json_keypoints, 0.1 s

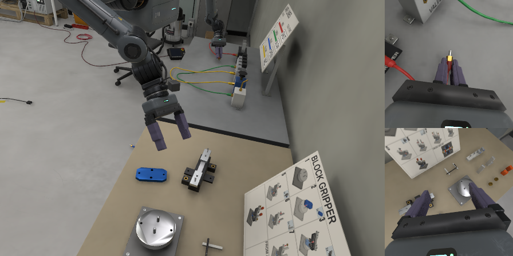R 414 -509 1081, 64 -31 -70, -26 -95 18, 94. L 159 675 858, 38 -49 -79, -79 -61 0, 13. Base. Camera 633 -1005 1556, -26 74 -62, 90 42 13
{"right": {"points": [337.9, -471.8, 1165.9, 429.3, -455.3, 1070.9, 399.5, -563.3, 1091.8]}, "left": {"points": [113.8, 732.8, 953.1, 145.6, 664.3, 858.4, 172.1, 684.8, 858.4]}, "base": [0.0, 0.0, 0.000]}

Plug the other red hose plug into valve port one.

{"right": {"points": [337.9, -470.8, 1165.4, 429.3, -454.1, 1070.4, 399.5, -562.2, 1091.3]}, "left": {"points": [114.7, 719.0, 997.3, 158.9, 659.1, 902.6, 173.5, 673.4, 902.6]}, "base": [0.1, 0.1, 0.000]}
